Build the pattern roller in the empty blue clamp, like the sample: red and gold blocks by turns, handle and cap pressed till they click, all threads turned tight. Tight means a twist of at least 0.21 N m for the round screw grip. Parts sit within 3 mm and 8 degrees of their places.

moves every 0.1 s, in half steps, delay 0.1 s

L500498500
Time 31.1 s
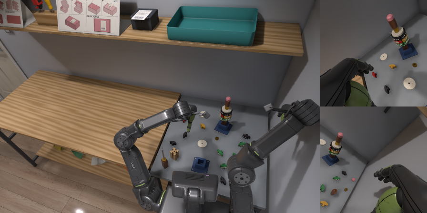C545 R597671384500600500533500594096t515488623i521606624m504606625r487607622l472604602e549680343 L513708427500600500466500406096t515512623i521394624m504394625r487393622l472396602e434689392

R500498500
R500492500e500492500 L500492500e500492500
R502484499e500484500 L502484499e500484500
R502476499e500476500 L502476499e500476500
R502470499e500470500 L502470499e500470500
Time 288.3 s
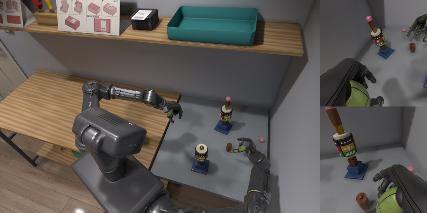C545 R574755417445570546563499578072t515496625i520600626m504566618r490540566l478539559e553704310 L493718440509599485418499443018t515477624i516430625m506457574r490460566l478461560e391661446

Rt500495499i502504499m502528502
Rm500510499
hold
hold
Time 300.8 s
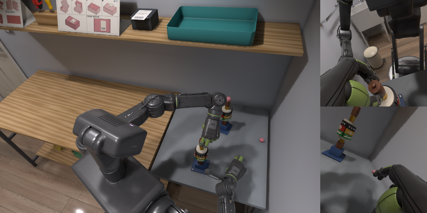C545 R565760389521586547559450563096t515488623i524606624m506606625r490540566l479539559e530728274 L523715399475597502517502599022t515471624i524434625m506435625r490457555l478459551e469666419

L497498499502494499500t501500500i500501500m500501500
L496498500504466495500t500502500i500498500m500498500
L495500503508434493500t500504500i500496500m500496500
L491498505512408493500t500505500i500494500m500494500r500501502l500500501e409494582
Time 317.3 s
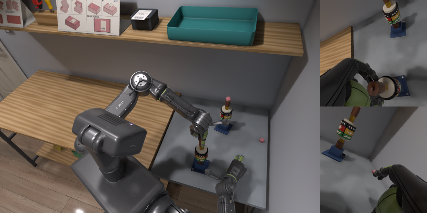C545 R565760388521586547559450563096t515488623i524606624m506606625r490540566l479539559e529727274 L522716399504597475519475405034t515477624i523429626m506428626r490459563l478460557e462637421

L496498498500470500500
L497498499
hold
Li501501500
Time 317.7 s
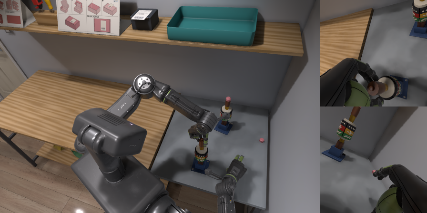C545 R565760389521586547559450563096t515488623i524606624m506606625r490540566l479539559e529727274 L522716399509597476538475411034t515477624i523429626m506428626r490459563l478460557e463637420

Lt500495500m500506500r500500503l501501503
Li500501500
Lt500495500m500501500
Lt500496500m500500499
Lt501495499i500504499m500505498
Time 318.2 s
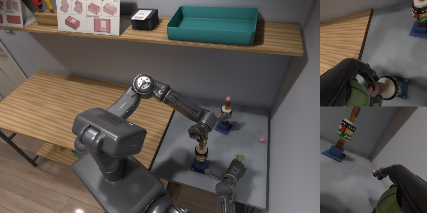C545 R565760389521586547559450563096t515488623i524606624m506606625r490540566l479539559e529727274 L522716399509597476538475411027t515472625i524430626m506430626r490459566l479461560e463637420

Lt501488496i499508498m500511496r500500498l500499498
Lt502485495i499510498m500512496r500500497l501500497
Ll501500497
L497498499499518498500t501485496r500500497l501500497e496492500
L499498498499548498500r500500497
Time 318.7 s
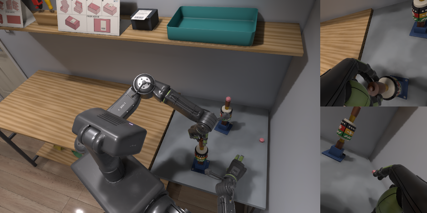C545 R565760389521586547559450563096t515488623i524606624m506606625r490540566l479539559e529727274 L522716399508597476533475409025t515472624i524432625m506431625r490459562l479461556e463636420

L500498500500578500500t501482495i499509498m500512497r500500497l500500498
L502498499500600500500t501480494i498510498m500513496r500500497l500500498
L501498497499612498500t502478492i498511497m500514495l500500498e461500536
L500498496499614498500t501480493i498510497m500513495r500499497l500499498
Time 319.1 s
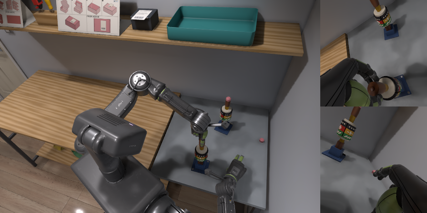C545 R565760389521586547559450563096t515488623i524606624m506606625r490540566l479539559e529727274 L522716399490597476468474409025t515472624i524432625m506432626r490460559l479461553e456636425

L500498496499612498500t502478492i499511497m499514495
L498498497498612501500l500499499e461522536
L497498495500612500500r499499499l500499499
L497498495500608500500t501480494i498509498m500513496e472530528
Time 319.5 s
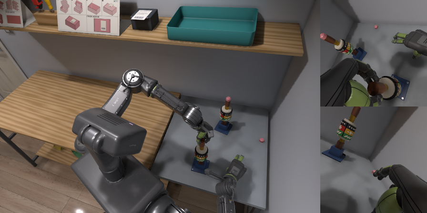C545 R565760389521586547559450563096t515488623i524606624m506606625r490540566l479539559e529728274 L522716399475596491411473463024t515471624i524432625m505432626r490459557l479460552e448640433

L496498498498604501500t501478493i498510497m501514495r499499499l500499499
L496498498498600501500r500499499
L495498499500600500500t500484495i499508498m501511496
L495498499500602500500t500485495i499506498m500510496e507562508
